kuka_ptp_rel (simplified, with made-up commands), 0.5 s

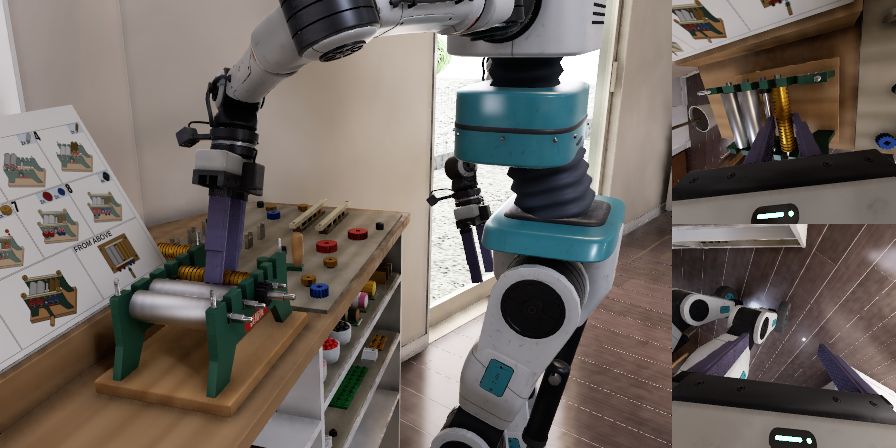R joints 54 57 -123 104 -111 40 -129, 165 -278 615, -30 14 -94, 4 -99 -16, 128. L joints 80 80 -102 115 65 -87 51, 342 473 852, -6 34 -94, 17 -92 -35, 33. Torso joints 388. Base. Camera -188 1108 1175, 46 -84 -30, -88 -47 -2

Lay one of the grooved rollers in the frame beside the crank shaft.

R: PTP_REL {A1 0.00, A2 -0.01, A3 0.00, A4 -0.05, A5 0.07, A6 -0.02, A7 -0.08}
L: PTP_REL {A1 3.61, A2 -1.18, A3 4.14, A4 2.36, A5 4.59, A6 -6.74, A7 0.63}
L: GRIP(46.1)
